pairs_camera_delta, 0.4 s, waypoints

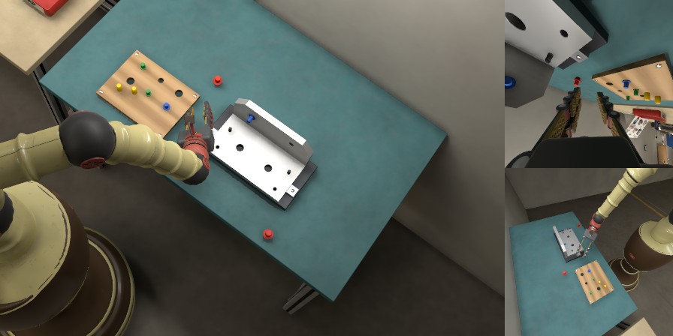R -153 -161 1829, -1 -59 81, -98 16 11, 34. Base. Camera 1783, 10 -33 -94

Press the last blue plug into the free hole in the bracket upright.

position x=-56 y=-30 z=+7 rotation rx=-20.1 ry=-2.7 rz=-24.8 | base forward=+0 left=+0 turn_left=+0.0
